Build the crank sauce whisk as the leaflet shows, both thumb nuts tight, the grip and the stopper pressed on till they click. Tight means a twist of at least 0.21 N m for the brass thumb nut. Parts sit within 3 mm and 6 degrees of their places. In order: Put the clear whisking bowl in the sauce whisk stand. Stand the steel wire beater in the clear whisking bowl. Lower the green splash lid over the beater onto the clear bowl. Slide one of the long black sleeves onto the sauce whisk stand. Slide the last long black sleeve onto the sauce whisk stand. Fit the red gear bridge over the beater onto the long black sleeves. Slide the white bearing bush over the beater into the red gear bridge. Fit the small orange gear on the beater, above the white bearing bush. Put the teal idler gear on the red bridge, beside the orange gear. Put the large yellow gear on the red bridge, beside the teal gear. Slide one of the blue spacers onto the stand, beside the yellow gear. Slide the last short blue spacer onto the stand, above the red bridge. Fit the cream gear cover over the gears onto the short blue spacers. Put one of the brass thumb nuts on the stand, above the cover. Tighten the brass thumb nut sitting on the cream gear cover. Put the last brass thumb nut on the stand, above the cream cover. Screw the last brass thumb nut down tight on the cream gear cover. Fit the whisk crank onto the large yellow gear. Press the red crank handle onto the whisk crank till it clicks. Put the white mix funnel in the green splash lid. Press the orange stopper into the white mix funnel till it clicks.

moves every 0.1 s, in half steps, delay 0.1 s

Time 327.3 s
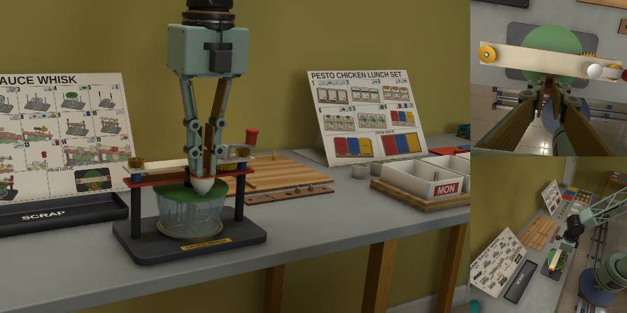C515 R490564473500600500587500549013e562406415

hold
hold
R500506500
R500512500
R500512500
hold
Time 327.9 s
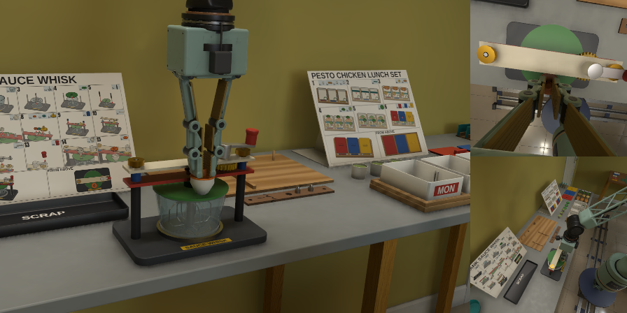C515 R490565473500600500587500549013e561406416

hold
R498502500500500500510
R498502500500500500508
hold
hold
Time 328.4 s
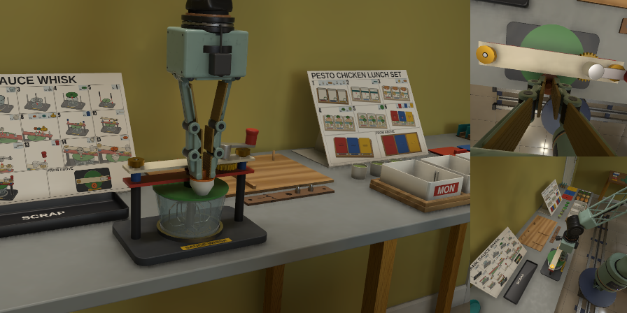C515 R490565473500600500587500549020e561406416

hold
hold
R500486500500500500540
R500468500
R502444500
R502428500
